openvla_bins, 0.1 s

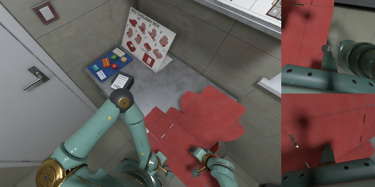R 287 318 728, -19 5 98, -71 -70 -10, 0. L 120 394 714, 44 51 74, -67 73 -11, 0. Base. Camera 1670, -4 -46 -89

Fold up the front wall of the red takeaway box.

128 128 128 128 128 128 0 132 125 126 133 134 126 1 128 128 128
